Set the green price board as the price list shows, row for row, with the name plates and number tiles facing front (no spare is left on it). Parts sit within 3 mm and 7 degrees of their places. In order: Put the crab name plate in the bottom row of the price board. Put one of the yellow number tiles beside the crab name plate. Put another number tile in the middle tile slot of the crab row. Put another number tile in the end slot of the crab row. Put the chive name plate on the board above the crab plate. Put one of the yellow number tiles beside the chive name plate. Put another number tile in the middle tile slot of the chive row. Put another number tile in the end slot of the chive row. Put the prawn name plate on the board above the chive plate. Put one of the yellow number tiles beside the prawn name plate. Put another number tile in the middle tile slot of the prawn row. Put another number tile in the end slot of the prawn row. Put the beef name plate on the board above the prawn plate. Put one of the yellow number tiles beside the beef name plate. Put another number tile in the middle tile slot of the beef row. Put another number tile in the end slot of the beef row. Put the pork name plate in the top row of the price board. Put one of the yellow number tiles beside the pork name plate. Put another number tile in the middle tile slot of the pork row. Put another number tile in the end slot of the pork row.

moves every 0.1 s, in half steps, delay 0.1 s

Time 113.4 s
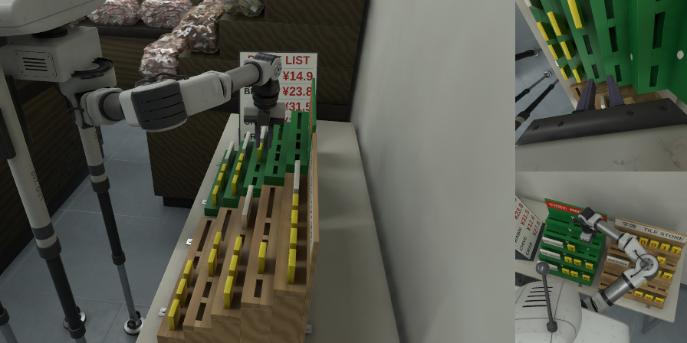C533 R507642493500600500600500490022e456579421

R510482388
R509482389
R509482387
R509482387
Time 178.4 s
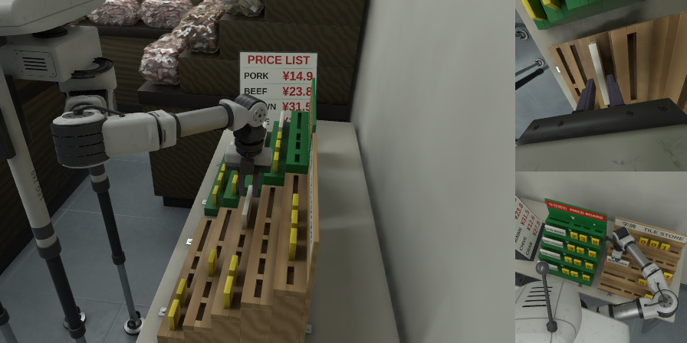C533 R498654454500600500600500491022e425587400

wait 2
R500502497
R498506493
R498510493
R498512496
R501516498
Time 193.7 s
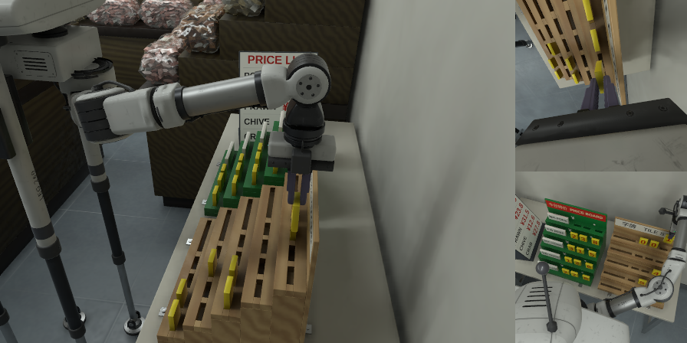C533 R522615393500600500600500490011e435578406

R509494576
R511494596
R512496607
R513498612
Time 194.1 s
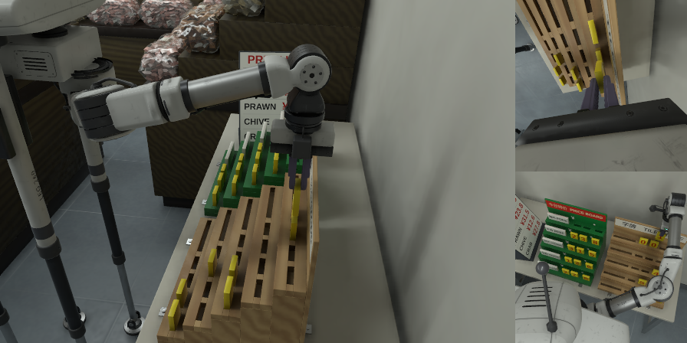C533 R523614406500600499600500491011e435577407

R513500612
R511500614
R513500612
R513500612
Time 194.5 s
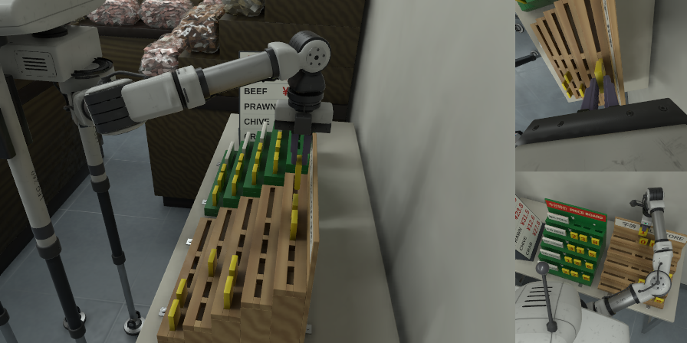C533 R525613429500600499600500490011e439575410

R513500612
R513500612
R513500612
R513500612503500500500
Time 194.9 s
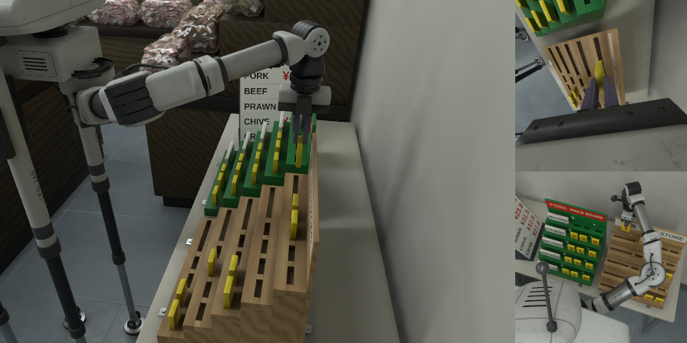C533 R528613455500600499600500490011e450573418

R511500614
R511500611
R511500611
R513500612e544486561
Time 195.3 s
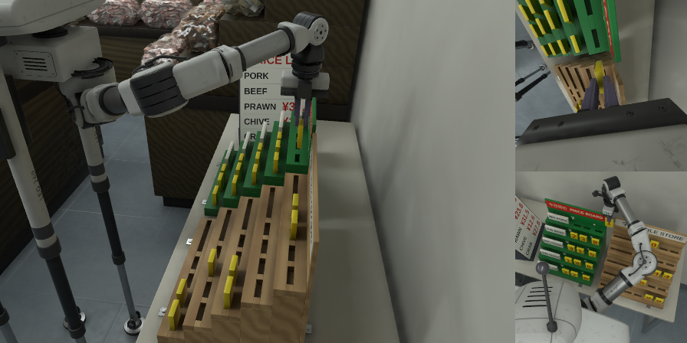C533 R530613478500600500600500490011e459572428

R513500612
R513500612
R511504611
R511510608
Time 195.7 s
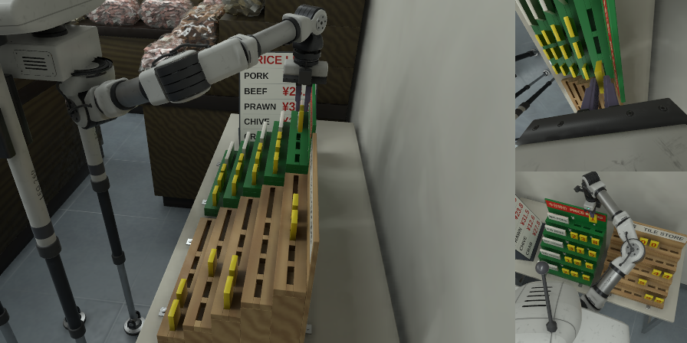C533 R533614501500600500600500490011e468570443

R511528596
R509548579
R507560546
R502560517
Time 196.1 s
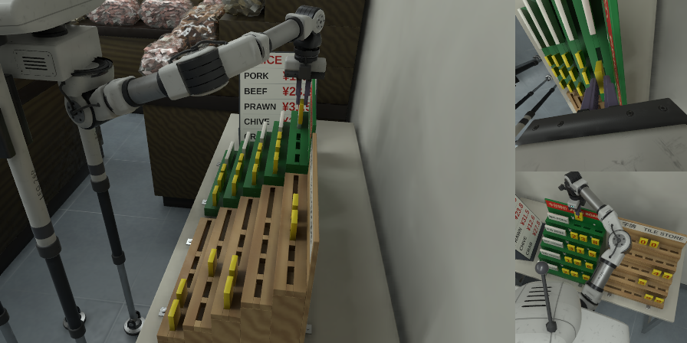C533 R535619518500600500600500490011e474573452

R500548500
R500532497
R501518498
hold
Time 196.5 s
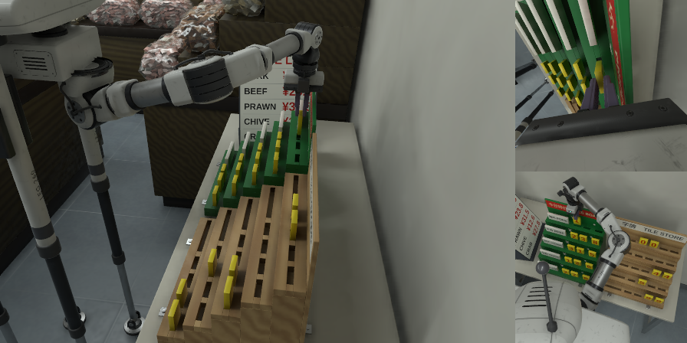C533 R535629520500600500600500491011e476577452

R500502500
hold
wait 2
R500506500
R499512502
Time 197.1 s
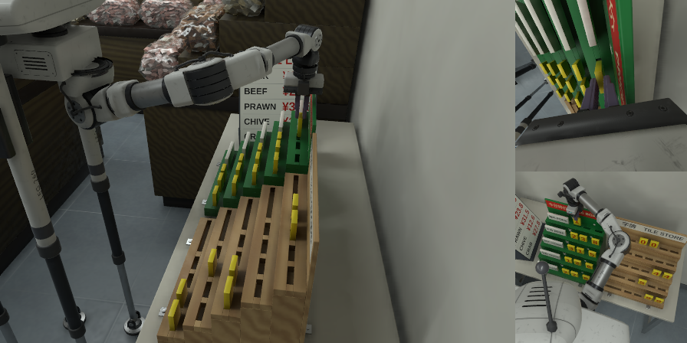C533 R535630520500600500600500491011e476578452

R499520502
R499522502
R500524500
R500522500
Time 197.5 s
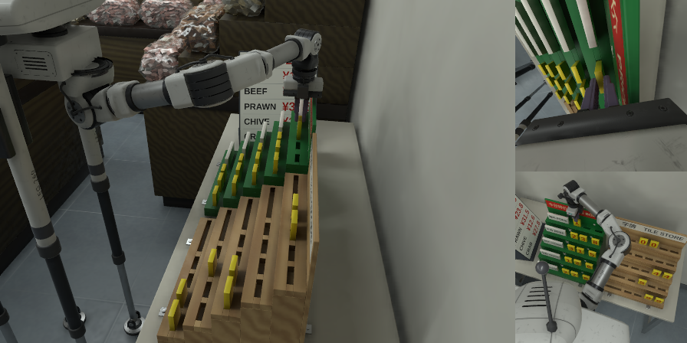C533 R535634521500600500600500491011e476579451

R501516498
hold
hold
R500502500500500500511
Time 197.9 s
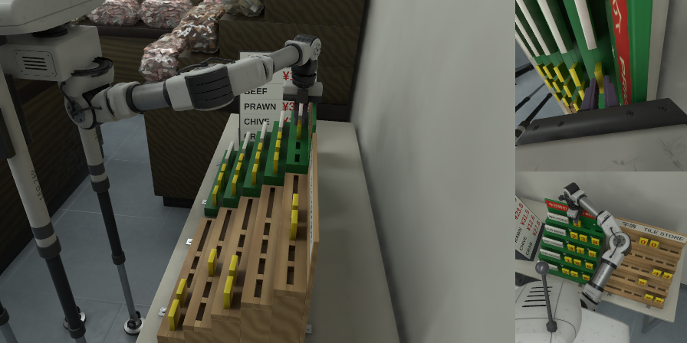C533 R535636520500600500600500491011e476580451

hold
hold
hold
hold
hold
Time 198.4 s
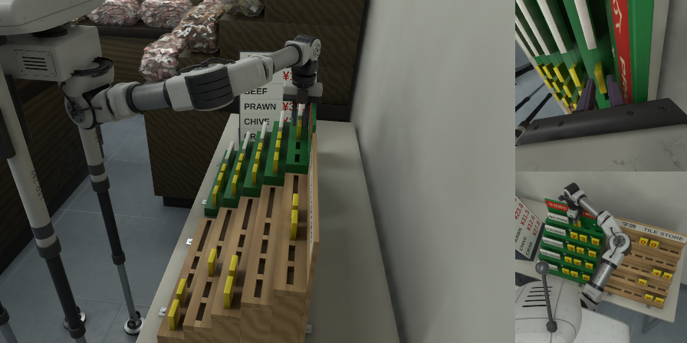C533 R534637520500600500600500491022e476580451

R498486499
R492462497
R482450478
R465458444
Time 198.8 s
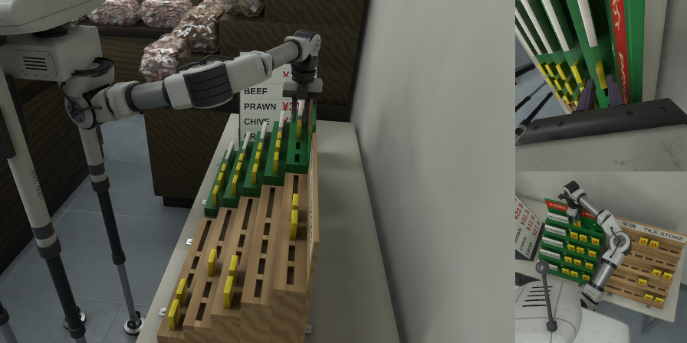C533 R533631519500600500600500491022e475577449

R457476412
R458496395
R462510390
R465518390
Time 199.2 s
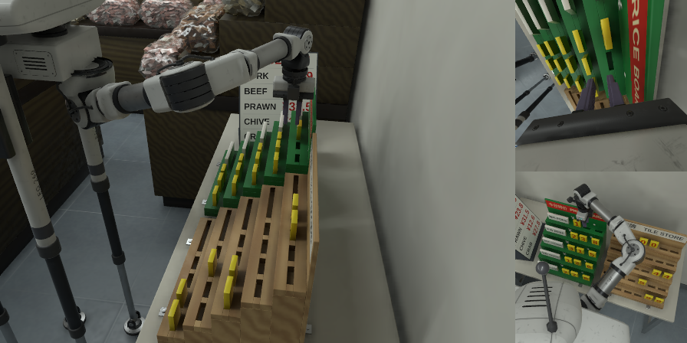C533 R526628502500600500600500490022e467575436

R465520390
R463522389499500502500
R464520387
R466520389
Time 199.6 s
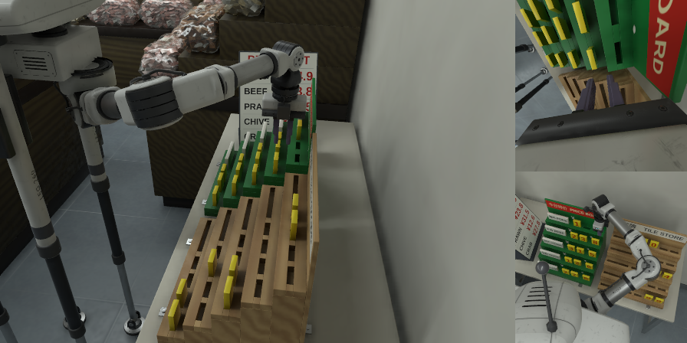C533 R517632477500600500600500491022e450578416

R466520389
R465520390
R465520390
R465520390
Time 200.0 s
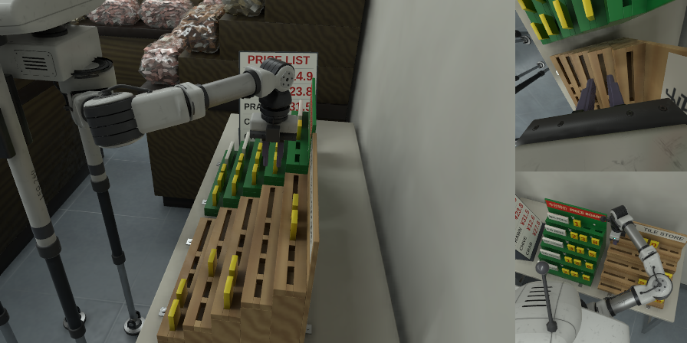C533 R511636454500600501600500491022e434582405

R465520390
R465520390
R463520389
R463518389
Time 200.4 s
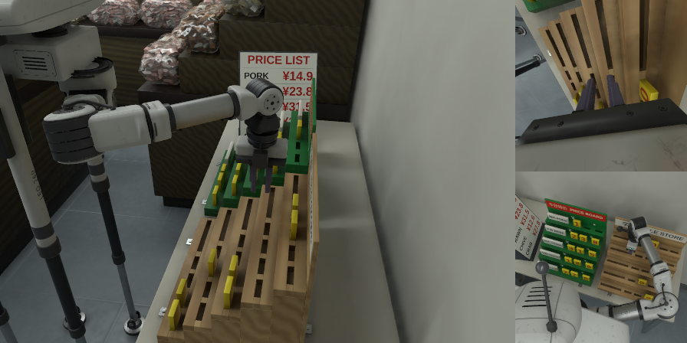C533 R503640432500600501600500491022e419586398

R465518390497502500500
R465520390
R465522393
R467524394
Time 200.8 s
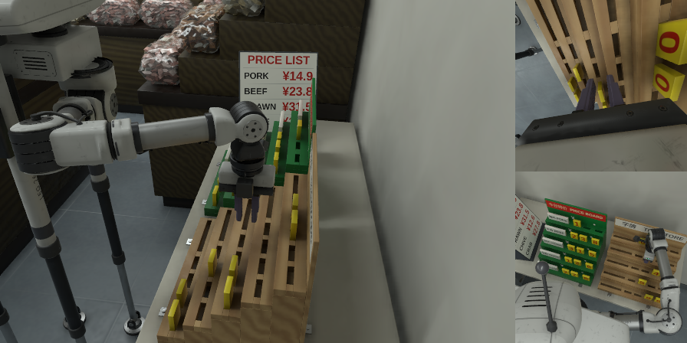C533 R496644409500600500599500490022e407589395

R472530414
R480540438
R489542466
R496536486
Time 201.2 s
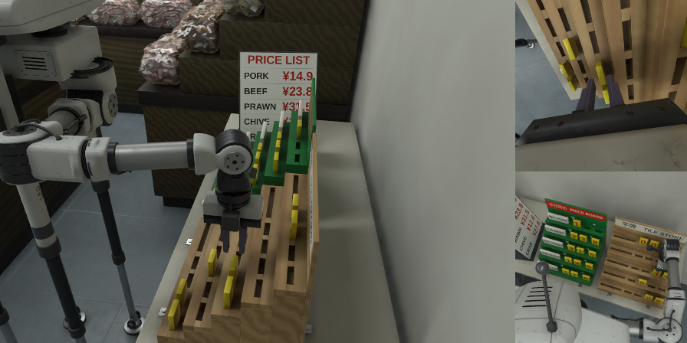C533 R492651396500600500599500490022e402593394

R500524497
hold
R502504501
hold
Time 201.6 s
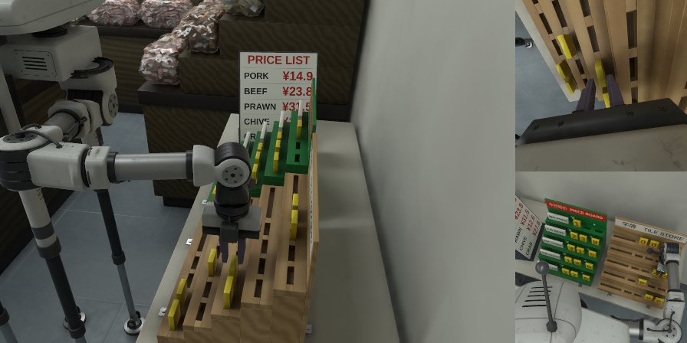C533 R492655396500600500599500490022e401595393

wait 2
R500506503
R501512506
R502518504
R502518501
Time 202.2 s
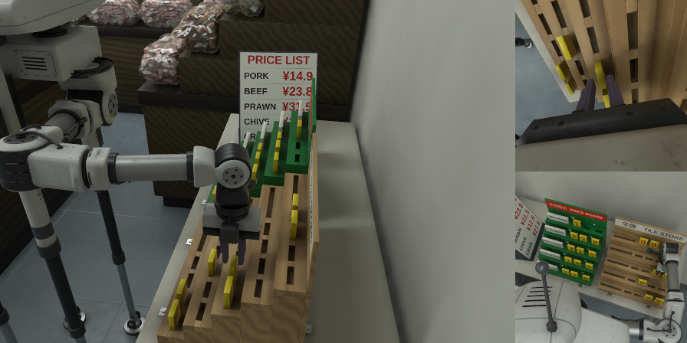C533 R492656396500600500599500490022e401596393

R500514500
hold
hold
R498498499500500500478
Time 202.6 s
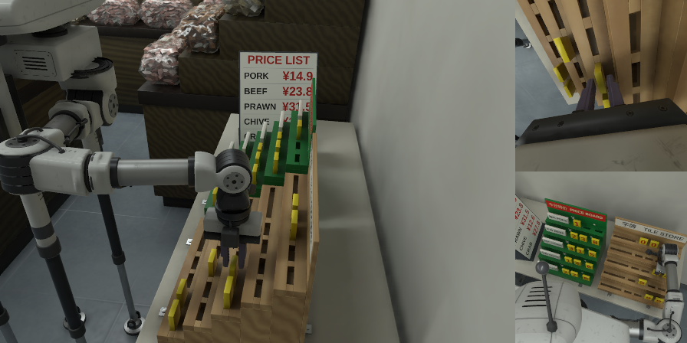C533 R492659396500600500599500490022e401597393

hold
hold
hold
hold
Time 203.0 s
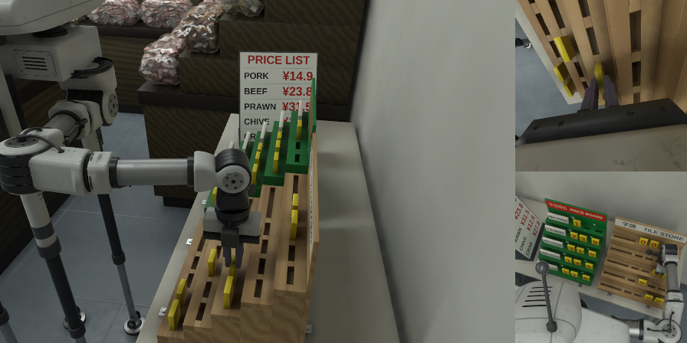C533 R492659396500600500599500490011e401597393

hold
R500488500
R502472501
R502450501
R500436503
R499426502
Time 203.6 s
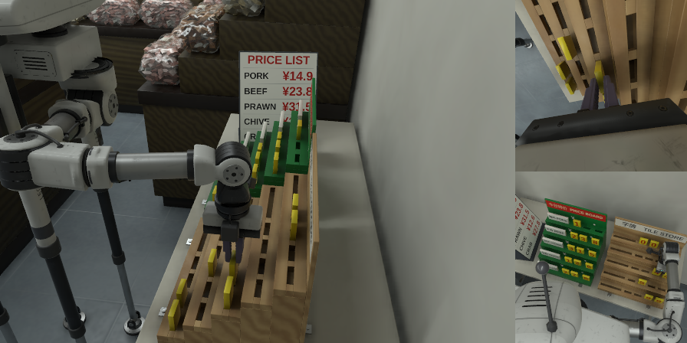C533 R492652396500600500599500490011e401593394

R500426500
R500440500
R502460501
R500482500
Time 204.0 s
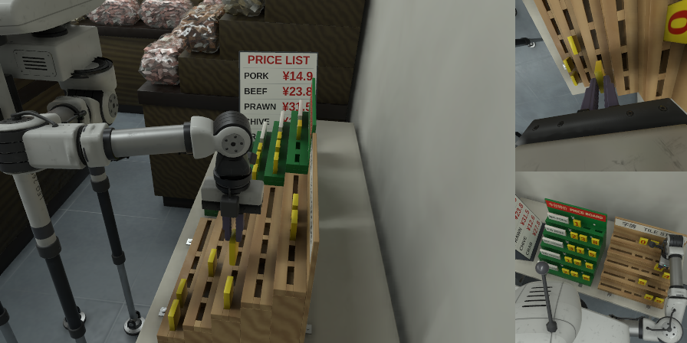C533 R492639396500600500599500490011e401588395

hold
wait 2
R500500500
R504496511
R511490532
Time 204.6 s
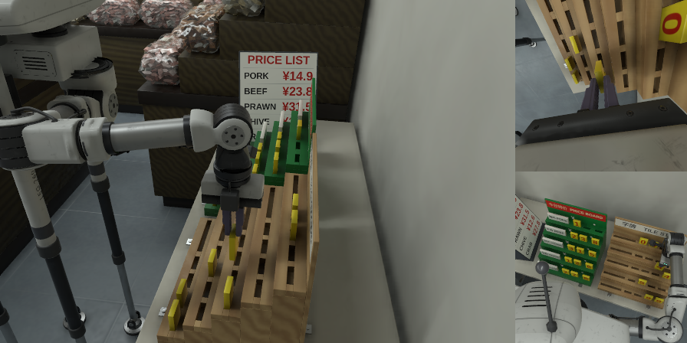C533 R492637396500600500599500490011e402586395

R521482557
R530478581
R538476597
R540478604
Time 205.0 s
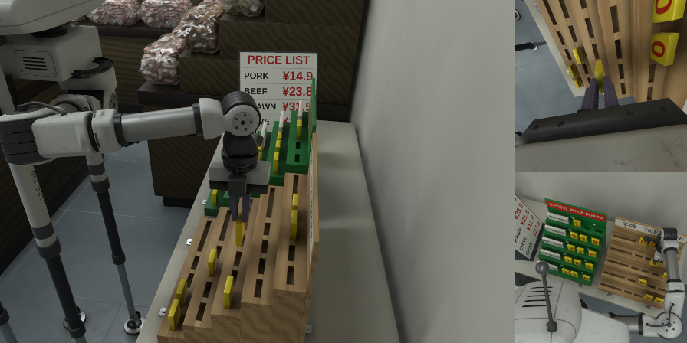C533 R496634406500600499599500490011e406584396

R542478605
R541478606503498500500
R541478606
R539480605
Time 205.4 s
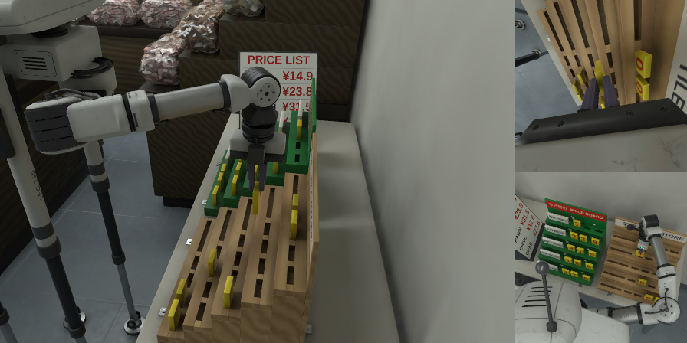C533 R505629430500600500600500490011e422579401

R539478605
R539478605
R539478605
R541480606
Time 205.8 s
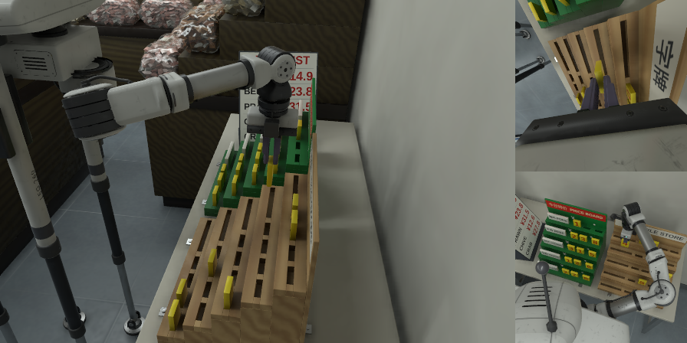C533 R512625449500600500600500490011e433576406

R541480606
R539478605
R539478605
R539478605
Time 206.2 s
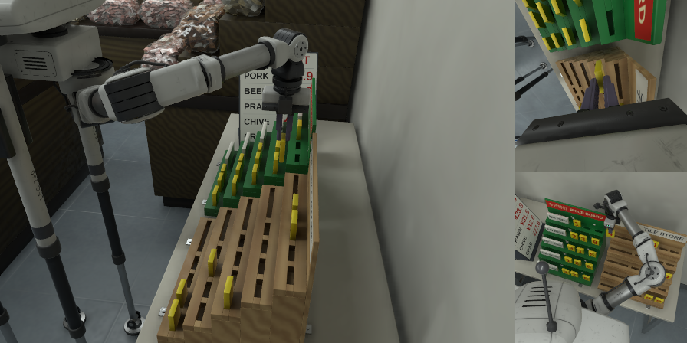C533 R521620473499600500600501490011e451571421

R539480605
R539482605
R538498600501500498500
R535520591
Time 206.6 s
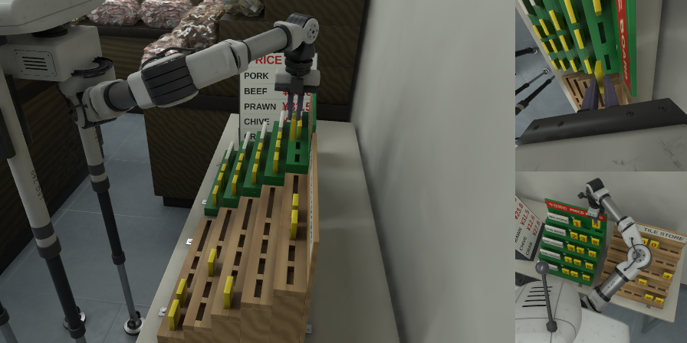C533 R529617495499600500600501490011e464570436

R526542564
R513556531
R503554505
R500542500
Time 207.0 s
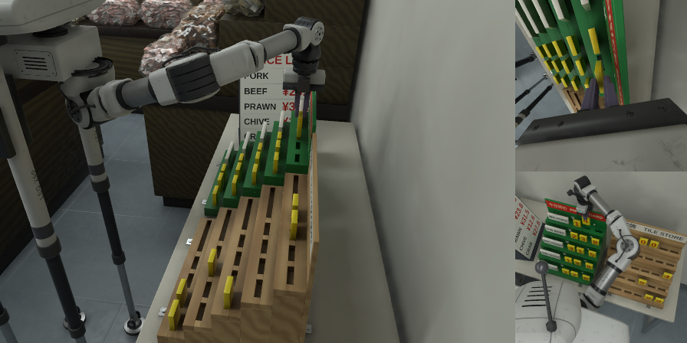C533 R533626506500600500600500490011e470574441

R500526500
R500512500
hold
hold
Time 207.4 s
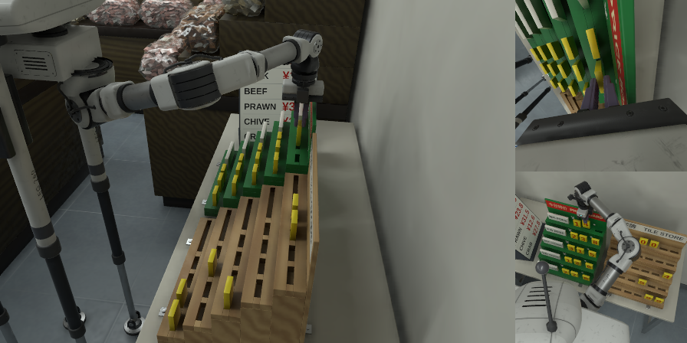C533 R533630506500600500600500491011e470576441

hold
R500500500
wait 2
R502504501
R502508501
R502514501
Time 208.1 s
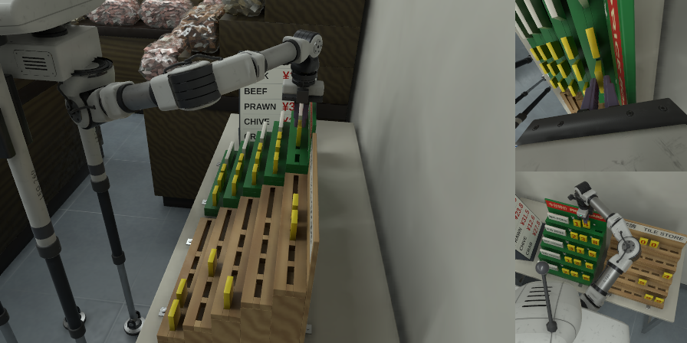C533 R533630506500600500600500491011e470576441

R500520500
R500524500
R501524498
R500514500
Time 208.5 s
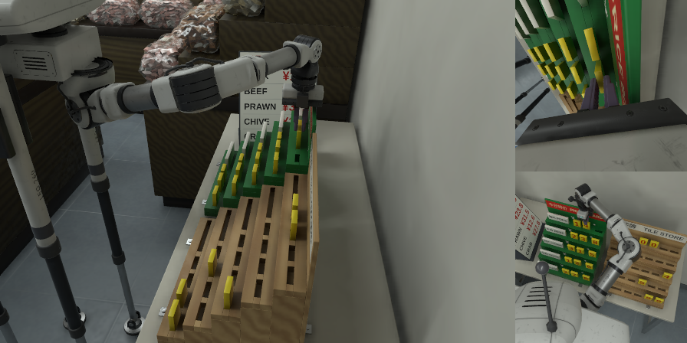C533 R533635506500600500600500491011e471578440

hold
R500500500
hold
R500500500500500500511
hold
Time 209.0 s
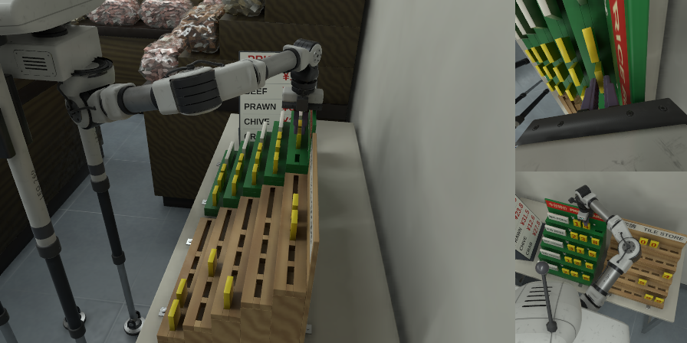C533 R533636506500600500600500491011e471579440

hold
hold
R500496500
R494476498
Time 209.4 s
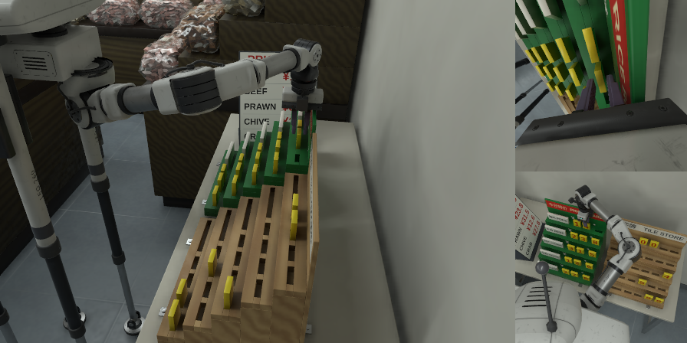C533 R533636506500600500600500491022e471579440

R483456492
R462460464
R443480434e451492433
R435508412e441522410
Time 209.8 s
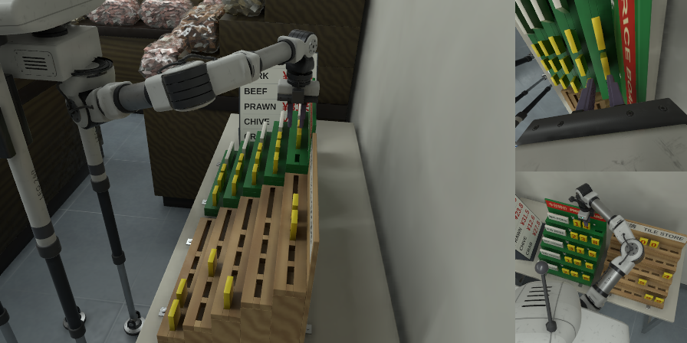C533 R528629502500600500600500491022e467575437

R437526406
R439538403499500502500
R441540404
R440542406
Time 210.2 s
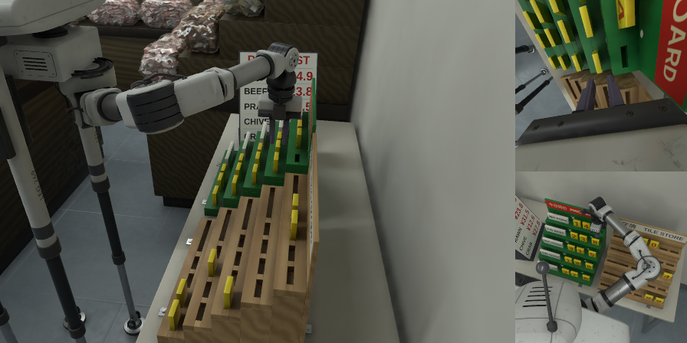C533 R515634483501600500600499491022e454579419

R440540406
R440540406
R441540404
R441542404
